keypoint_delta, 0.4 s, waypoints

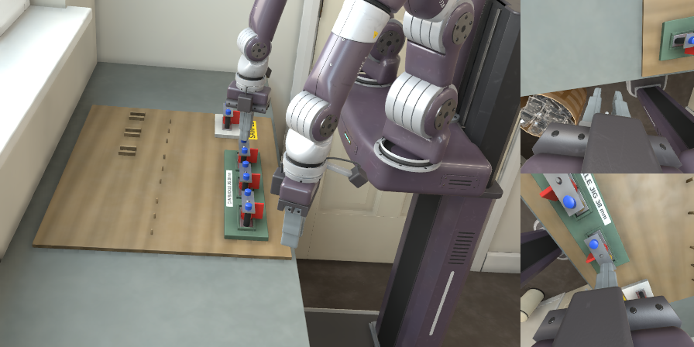R 34 672 1286, 0 100 0, -98 0 22, 0. L 120 613 824, 0 100 0, 29 0 96, 24. Base. Camera 759, 5 52 85, 99 -11 0

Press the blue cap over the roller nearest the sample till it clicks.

R500499502500500500501500500 L499500500500500500500500500 B500500500
